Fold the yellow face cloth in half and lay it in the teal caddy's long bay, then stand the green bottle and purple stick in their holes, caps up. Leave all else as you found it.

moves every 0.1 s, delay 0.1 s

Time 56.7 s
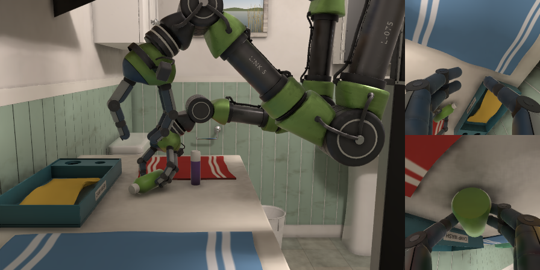C510 R466571496471581449587500451036t500474645i512526646m488527647e583529530 L473526414483599500407484466033t500526646i512476647m488476647e566527420

hold
hold
hold
R500499500
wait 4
R501500501t500510498i500492498m500490498
Rt500501500i500499500m500499500
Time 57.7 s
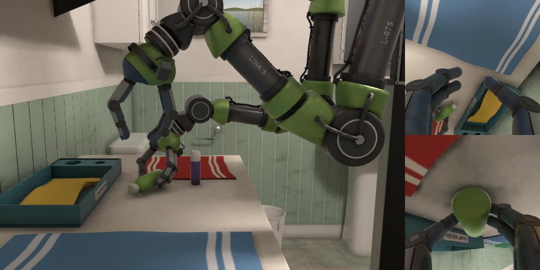C510 R466571496471581449587500451036t500474645i512526646m488527647e583529530 L473526414483599500407484466033t500526646i512476647m488476647e566527420

Rt500499500i500502500m500502500
R501500500t500498500i500503500m500503500
Rt500497500i500504500m500504500
Rt500492500i500508500m500507500
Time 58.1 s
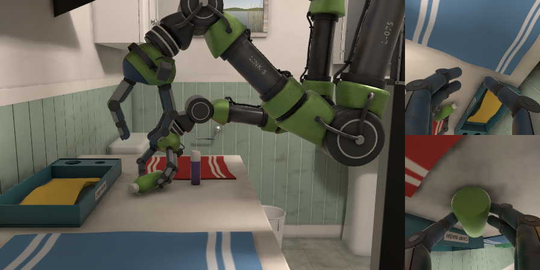C510 R466571496471581449587500451042t500471645i512529647m488530647e583529530 L473526414483599500407484466033t500526646i512476647m488476647e566527420

Rt500490500i500509500m500508500
hold
hold
hold
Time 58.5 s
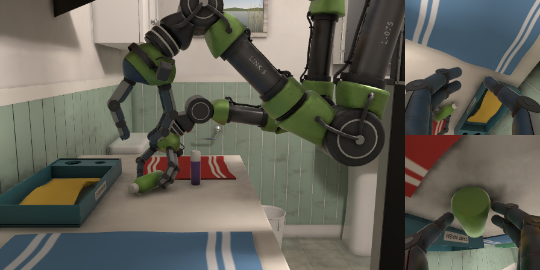C510 R466571496471581449587500451059t500461645i512537647m488538647e583529530 L473526414483599500407484466033t500526646i512476647m488476647e566527420

R501499499501500499500
R500499498504501497500
R499498496509501494500
R498497495514501492500
R497496493518501490500
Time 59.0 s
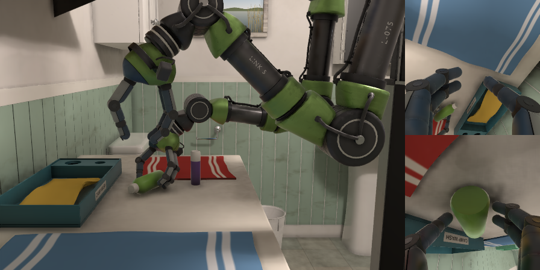C510 R466571496474585454587500451060t500461645i512538647m488538647e580529529 L473526414483599500407484466033t500526646i512476647m488476647e566527420

R497496493521500488500
R496496492522500488500
R496496492522500487500
R496497492522500487500
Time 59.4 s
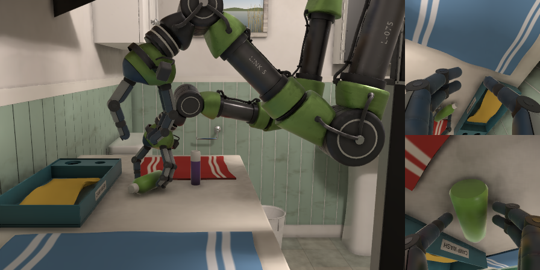C510 R465571494485595473587500451060t500461645i512538647m488538647e569528525 L473526414483599500407484466033t500526646i512476647m488476647e566527420

R496497492522500487500
R497497492522500488500
R497498492522500488500
R497499492522500488500
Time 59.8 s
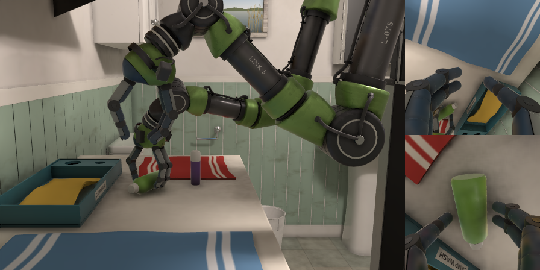C510 R464570492499600497587500450060t500461645i512538647m488538647e558524518 L473526414483599500407484466033t500526646i512476647m488476647e566527420

R496499492522500487500
R496500492523500487500
R496500492522500488500
R497501492522500488500
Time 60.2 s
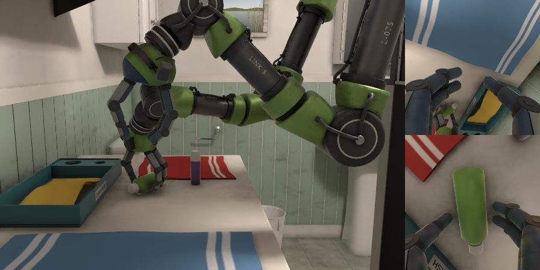C510 R463571490512597520587499450060t500461645i512538647m488538647e547518509 L473526414483599500407484466033t500526646i512476647m488476647e566527420

R497501493522500488500
R498501494521500489500
R498500495518500490500
R499500496513500493500
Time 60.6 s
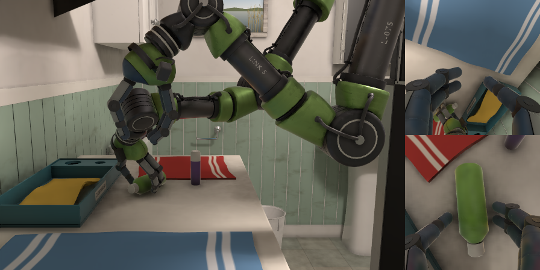C510 R462571488524587542587500450060t500461645i512538647m488538647e536508499 L473526414483599500407484466033t500526646i512476647m488476647e566527420

hold
hold
hold
hold
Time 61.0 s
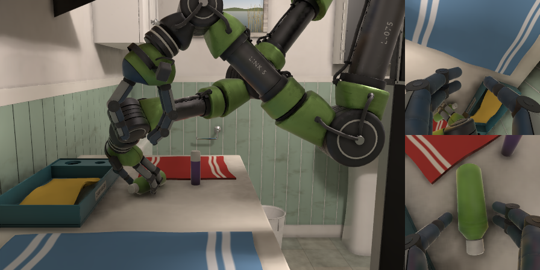C510 R461571488529582550587500450060t500461645i512538647m488538647e532504496 L473526414483599500407484466033t500526646i512476647m488476647e566527420

hold
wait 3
R501499502
hold
hold
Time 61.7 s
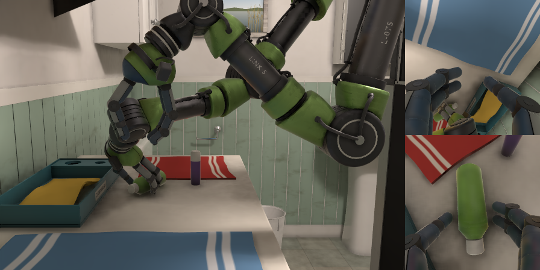C510 R461571488529582550587500450060t500461645i512538647m488538647e532504496 L473526414483599500407484466033t500526646i512476647m488476647e566527420

hold
hold
Rt500508501i500492500m500491500
Rt500512501i500488500m500488500
Rt500512500i500488500m500488500
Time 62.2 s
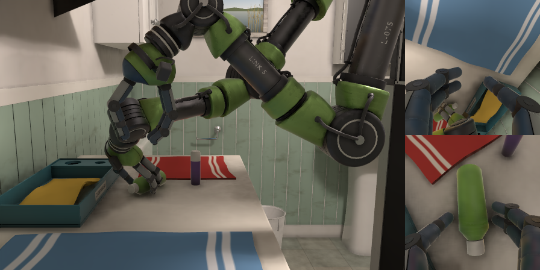C510 R461571488529582549587500450049t500467646i512533647m488532647e532504496 L473526414483599500407484466033t500526646i512476647m488476647e566527420

Rt500504499i500497499m500496499
Rt500513496i500490498m500489497
Rt500521492i500483495m500484495
Rt500527489i500478493m500479493
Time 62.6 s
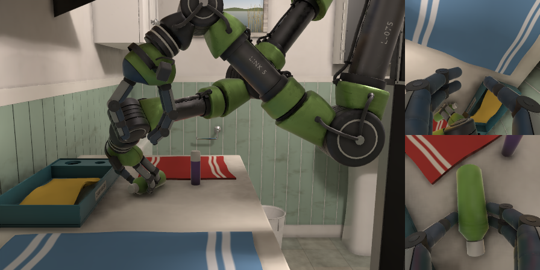C510 R461571488529582549587500450037t500473645i512527646m488526646e532504496 L473526414483599500407484466033t500526646i512476647m488476647e566527420

Ri500478493m500479493
Rt500524491
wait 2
R501488501
R501478501
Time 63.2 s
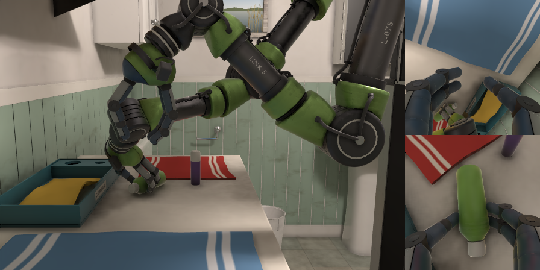C510 R461571488529582550587500450036t500474644i512527646m488526646e532504496 L473526414483599500407484466033t500526646i512476647m488476647e566527420

R499471503498500501500
R497469505496501503500
R493470508492503508500
R489469510488505512500
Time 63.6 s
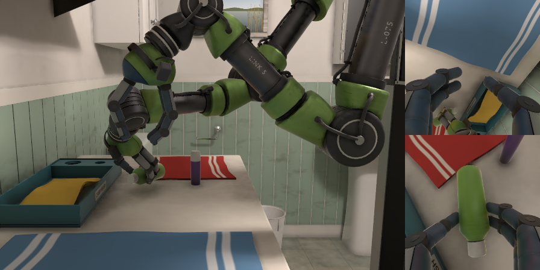C510 R460563488527584547586500450036t500474644i512527646m488526646e535507499 L473526414483599500407484466033t500526646i512476647m488476647e566527420

R486469512485506515500
R484469514483506516500
R482470515482506516500
R480471517482506516500
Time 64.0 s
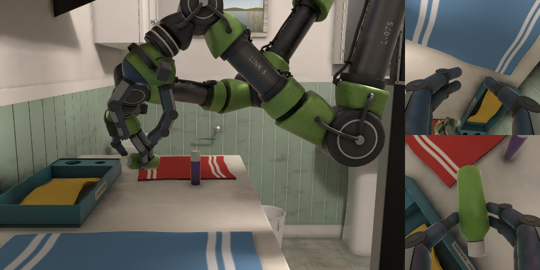C510 R456554491516594532583505444036t500474644i512527646m488526646e538512505 L473526414483599500407484466033t500526646i512476647m488476647e566527420

R479473517482506516500
R479477518483506516500
R477481518483506517500
R475484519483506517500
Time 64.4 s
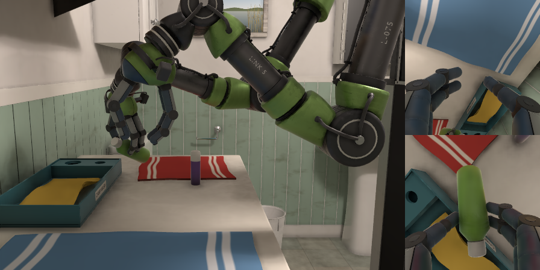C510 R448547496500599512578507438036t500474644i512527646m488526646e540515511 L473526414483599500407484466033t500526646i512476647m488476647e566527420

R473487520482506517500
R471488521482507517500
R471489522482507517500
R470490522482507517500
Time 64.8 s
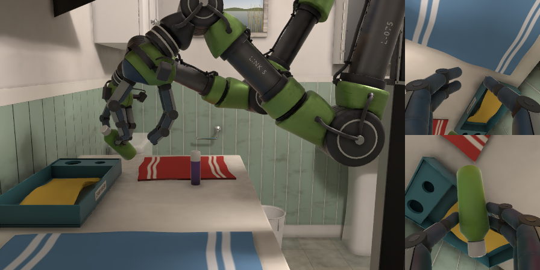C510 R439543502482598494572509431036t500474644i512527646m488526646e541516517 L473526414483599500407484466033t500526646i512476647m488476647e566527420

R470491522482506517500
R469493523482506517500
R468495524482506517500t500523492
R465496526482507517500
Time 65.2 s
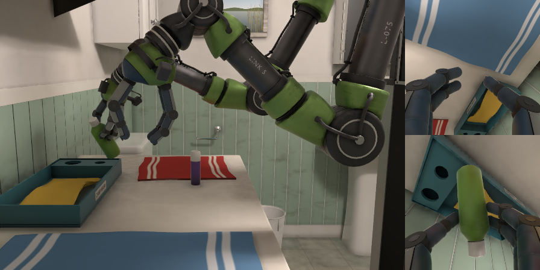C510 R429540508464591477566507425036t500474644i512527646m488526646e541518523 L473526414483599500407484466033t500526646i512476647m488476647e566527420

R463498527482507517500
R461500527482507517500
R461502527482506518500
R461503526482506517500
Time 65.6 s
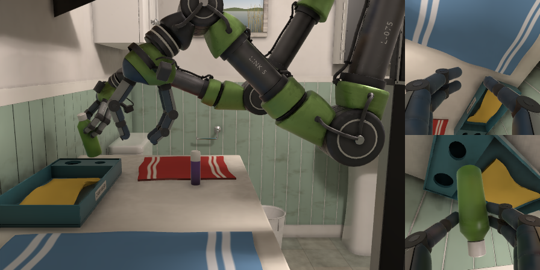C510 R416540516447577464559503419036t500474644i512527646m488526646e540517528 L473526414483599500407484466033t500526646i512476647m488476647e566527420

R466503524484506516500
R471501520487505513500
R482500513491504509500
hold
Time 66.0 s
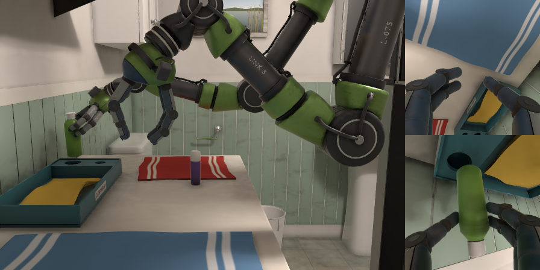C510 R405541523434561456554498416036t500474644i512527646m488526646e538516531 L473526414483599500407484466033t500526646i512476647m488476647e566527420

hold
R500499501
hold
hold
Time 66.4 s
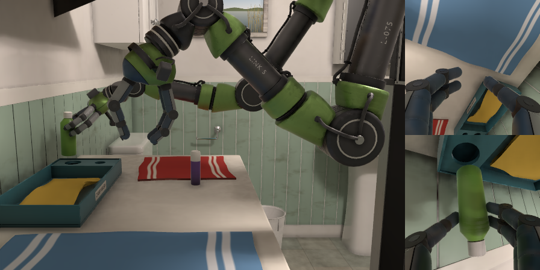C510 R403541524431557455553497415036t500474644i512527646m488526646e537516532 L473526414483599500407484466033t500526646i512476647m488476647e566527420

R504503503502500499500
R507508505502500498500
R508511505502500497500
R506512503
hold
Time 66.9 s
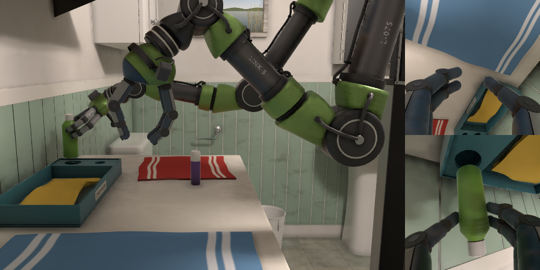C510 R405543525433560456553497415036t500474644i512527646m488526646e538516532 L473526414483599500407484466033t500526646i512476647m488476647e566527420

hold
Rt500522493i500477492
hold
hold
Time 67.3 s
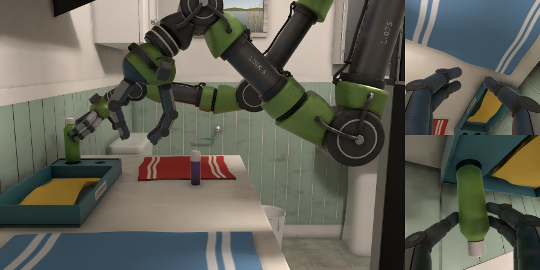C510 R405545525433560456553497415036t500474644i512527646m488526646e538516532 L473526414483599500407484466033t500526646i512476647m488476647e566527420

hold
Ri500479493
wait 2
R502502499501500501500
R503506499501500502500t500522493m500481494
R503511499
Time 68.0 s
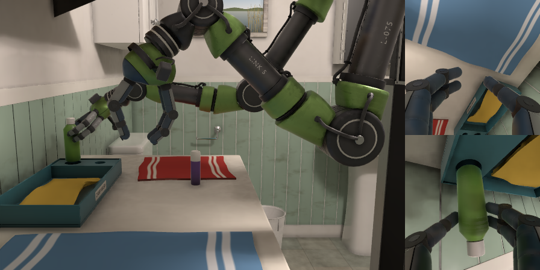C510 R405546525433560457553498415036t500473644i512527646m488526646e539516532 L473526414483599500407484466033t500526646i512476647m488476647e566527420

R502515500
R501518500
R501520500
R501518500
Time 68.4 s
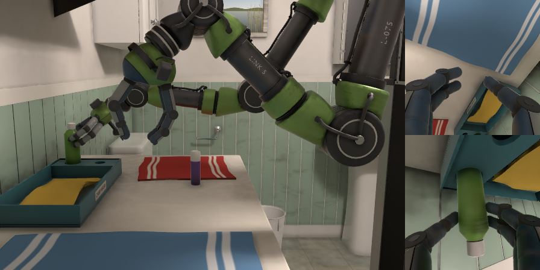C510 R405551525432560457553499415036t500473645i512527646m488526646e539517532 L473526414483599500407484466033t500526646i512476647m488476647e566527420

R501515500
R502509500
hold
hold
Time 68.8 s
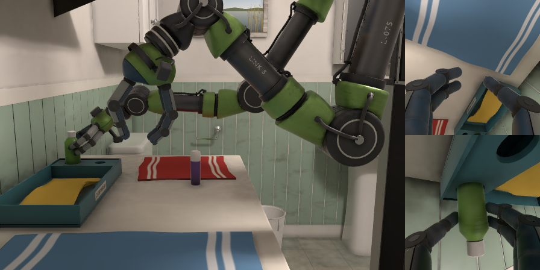C510 R405556525432560457553499415036t500473645i512527646m488526646e539517532 L473526414483599500407484466033t500526646i512476647m488476647e566527420

R501499500
hold
hold
R501500500t500517495i500485495m500486496
Rt500506499i500495499m500495499
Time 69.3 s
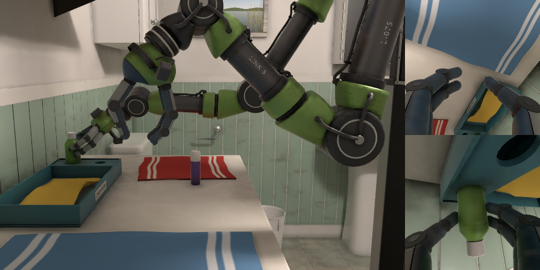C510 R405556525432560457553499415036t500473645i512527646m488526646e539517532 L473526414483599500407484466033t500526646i512476647m488476647e566527420

Rt500499500i500501500m500501500
Rt500498500i500502500m500502500
R502498501t500497500i500503500m500503500
R504496502t500496500i500504500m500504500
R511488507t500492500i500507500m500508500
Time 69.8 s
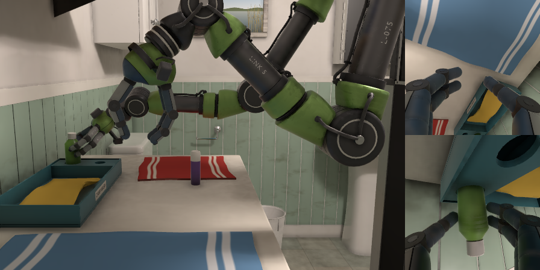C510 R406556525432560457553499415043t500470645i512530646m488529646e539517532 L473526414483599500407484466033t500526646i512476647m488476647e566527420

R520479511t500494500
R530473513
R537472512500499499500m500502500
R543477505504497495500
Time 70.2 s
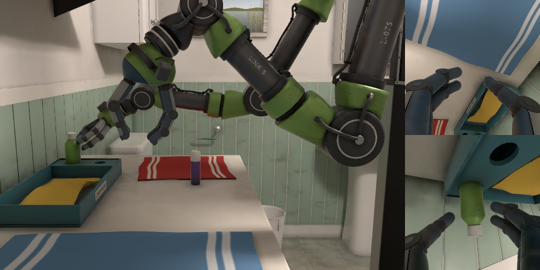C510 R413549529432560457553499415054t500464645i512535646m488535646e547520533 L473526414483599500407484466033t500526646i512476647m488476647e566527420

R546484497509495490500t500500501i500500501
R553491488513494486500
R560495483515493483500
R566496480516492482500t500504500i500497500m500497500
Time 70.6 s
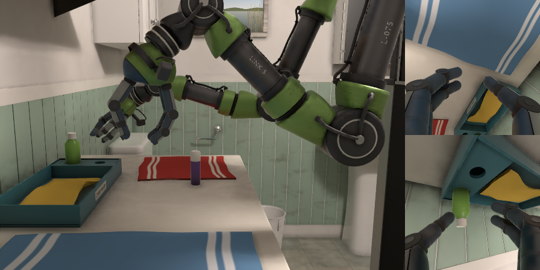C510 R428545527442572461557501418055t500464646i512536647m488535646e555524531 L473526414483599500407484466033t500526646i512476647m488476647e566527420

R570496478517492481500t500501500i500499500m500500501
R571497478517491480500t500504499i500496499m500497500
R571497478517492480500t500499500i500499500m500499500
R570498478517491480500m500499500
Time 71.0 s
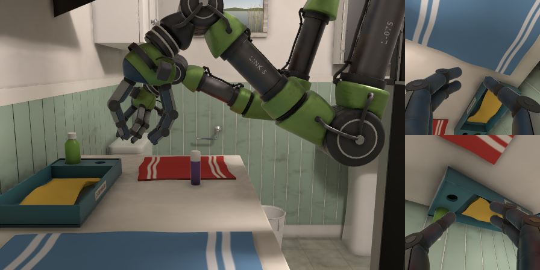C510 R450545521461588471564503424050t500467645i512533646m488533647e564527529 L473526414483599500407484466033t500526646i512476647m488476647e566527420

R569498478517492480500t500499500
R566499479517492480500
R563499479517492481500
R564501479515493483500
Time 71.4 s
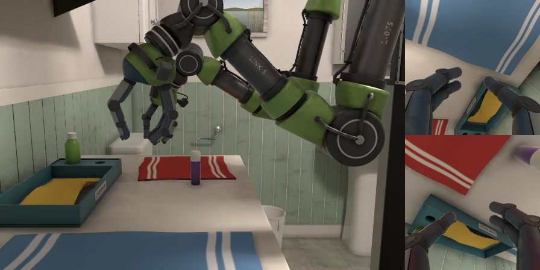C510 R471545514482597486571503430051t500466645i512533647m488533647e570528527 L473526414483599500407484466033t500526646i512476647m488476647e566527420

R566503479513494485500
R562505481510495487500
R552505484508496490500
R534503490505497493500
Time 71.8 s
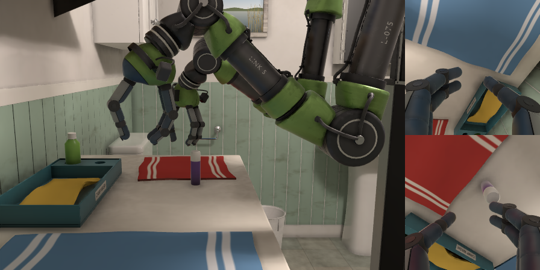C510 R490546508496600497575501434051t500466645i512533647m488533647e578529527 L473526414483599500407484466033t500526646i512476647m488476647e566527420

R519502494
hold
hold
hold
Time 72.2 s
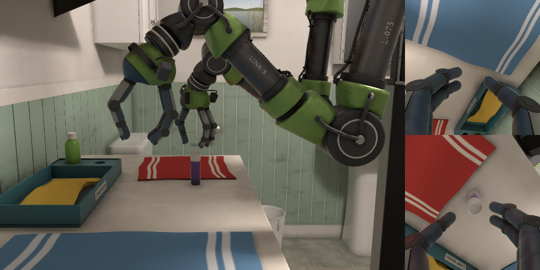C510 R495546507500600500576500436051t500466645i512533647m488533647e579529527 L473526414483599500407484466033t500526646i512476647m488476647e566527420

hold
R501514500i500499500m500499500
R501528499t500505499i500496499m500496499
R501537499t500503500i500497500m500496500
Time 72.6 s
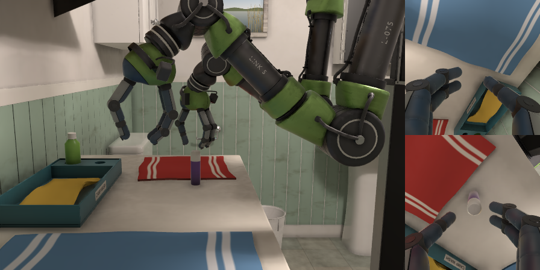C510 R495550507500600500577500436049t500466645i512533647m488533647e581529528 L473526414483599500407484466033t500526646i512476647m488476647e566527420

R501536500t500505500i500495500m500495500
R501525500t500504500i500496500m500496500
Rt500504500i500495500m500496500
R501505500t500509498i500493499m500492499
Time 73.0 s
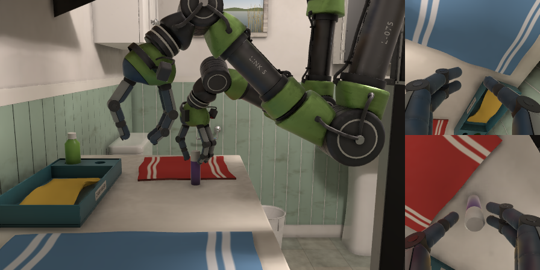C510 R495559507500600500577500436039t500472645i512528646m488528646e584529529 L473526414483599500407484466033t500526646i512476647m488476647e566527420

Rt500502500i500497500m500497500
Rt500509500i500491500m500490500
Rt500503500i500496500m500497500
Rt500514496i500488497m500489497
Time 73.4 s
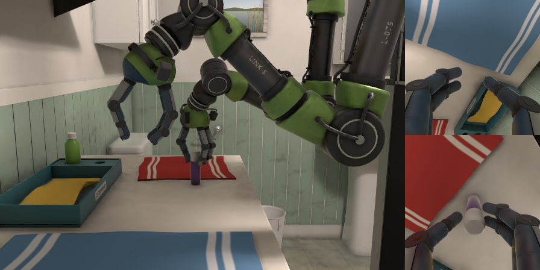C510 R495559506500600500577500436024t500479645i512521646m488520646e584529529 L473526414483599500407484466033t500526646i512476647m488476647e566527420

Rt500503501i500496500m500496500
Rt500499501i500499500m500499500
Rt500509497i500492498m500492498
Rt500520490i500484494m500484494
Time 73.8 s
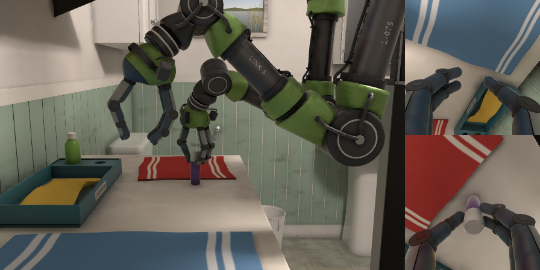C510 R495559507500600500577500436021t500481645i512519646m488518646e584529529 L473526414483599500407484466033t500526646i512476647m488476647e566527420

Rt500524488i500481492m500481492
Ri500480492m500481492
Rt500521491
hold
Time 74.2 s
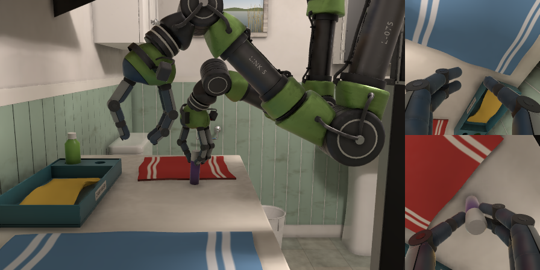C510 R495559507500600500577500436017t500484643i512518646m488517646e584529529 L473526414483599500407484466033t500526646i512476647m488476647e566527420

hold
R501485500501500500500
R497472501
R481465504
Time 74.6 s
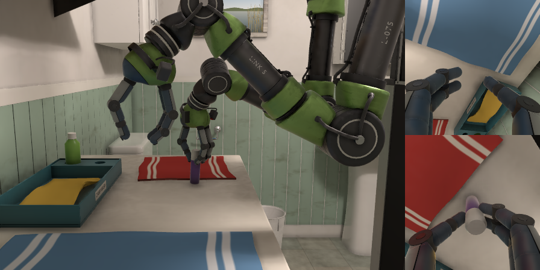C510 R495556507500600500577500436017t500484643i512518646m488517646e583529528 L473526414483599500407484466033t500526646i512476647m488476647e566527420

R462467509
R445475513t500520491i500481492m500482493
R435482515
R430488517t500519492
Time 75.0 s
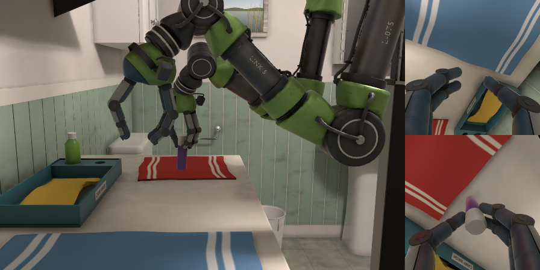C510 R481548510500600500577500436017t500484643i512518646m488517646e568527524 L473526414483599500407484466033t500526646i512476647m488476647e566527420

R429490517
R429492518
R429492517
R429492517
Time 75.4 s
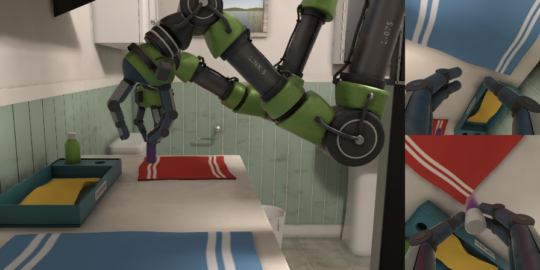C510 R458545515501600501577500436017t500483643i512518646m488517646e550521521 L473526414483599500407484466033t500526646i512476647m488476647e566527420

R429492517
R429493517500501501500
R431493516
R440493514
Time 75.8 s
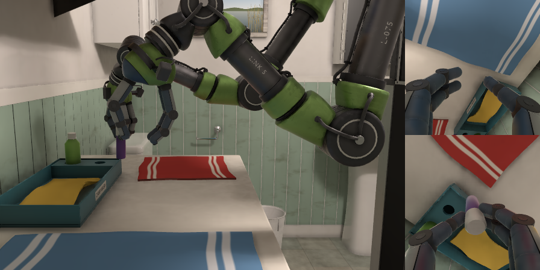C510 R436543520501600501576499435017t500483643i512518646m488517646e531511521 L473526414483599500407484466033t500526646i512476647m488476647e566527420

R452494512
R469496507
hold
hold
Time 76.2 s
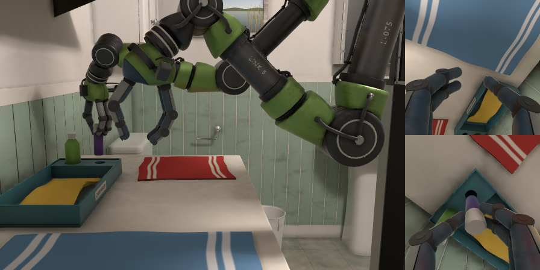C510 R423542523501600501576500435017t500483643i512518646m488517646e521502522 L473526414483599500407484466033t500526646i512476647m488476647e566527420

hold
hold
hold
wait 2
R503504504497500498500
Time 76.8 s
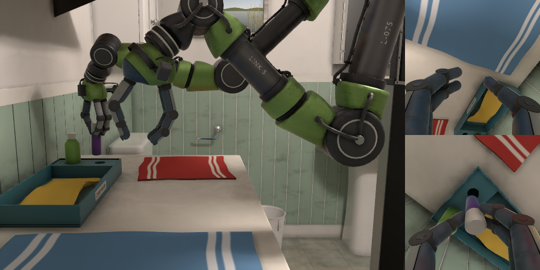C510 R423542523500600501576500435017t500483643i512518646m488517646e521502522 L473526414483599500407484466033t500526646i512476647m488476647e566527420

R505509507495500496500
R505513507
R504514505497500497500
R503513502
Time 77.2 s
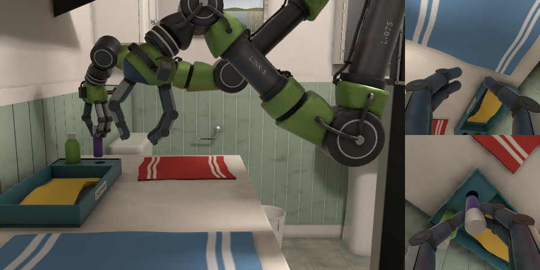C510 R424545525504600497576495435017t500483643i512518646m488517646e520502524 L473526414483599500407484466033t500526646i512476647m488476647e566527420

R502512501
R502514500
R501516500
R501519500
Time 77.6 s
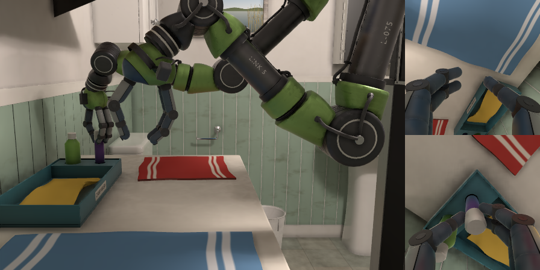C510 R424549525505600496576494435017t500483643i512518646m488517646e521502524 L473526414483599500407484466033t500526646i512476647m488476647e566527420

R501520500
R501518500
R502515501
hold
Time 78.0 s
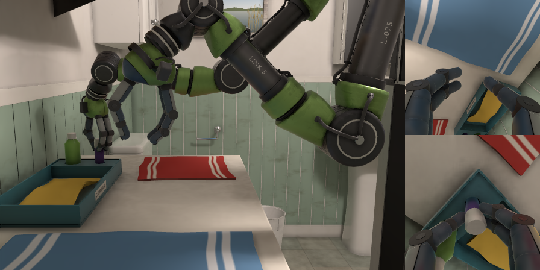C510 R424556525505600496576494435017t500483643i512518646m488517646e521503524 L473526414483599500407484466033t500526646i512476647m488476647e566527420

hold
R501501500
hold
hold
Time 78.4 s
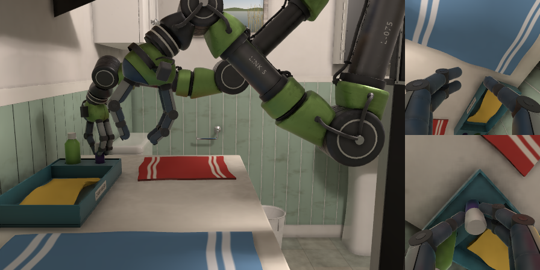C510 R424558525505600496576494435017t500483643i512518646m488517646e521503524 L473526414483599500407484466033t500526646i512476647m488476647e566527420

hold
R501499500t500514495i500486495m500487495
R501500500t500505499i500495499m500495499
Rt500499500i500501500m500501500
R502499500t500498500i500502500m500502500
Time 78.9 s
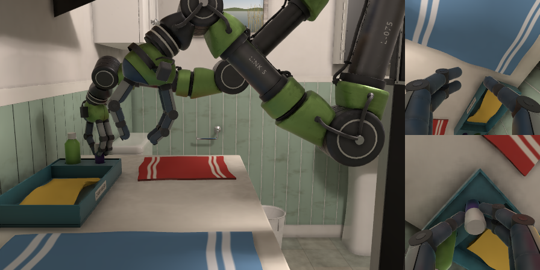C510 R424558525505600496576494435018t500482644i512518646m488517646e521503524 L473526414483599500407484466033t500526646i512476647m488476647e566527420

R502497500t500497500i500503500m500503500
R501493500t500501500i500499500m500499500
R501483500t500496500i500504500m500505500
R503471500t500496500i500504500m500505500
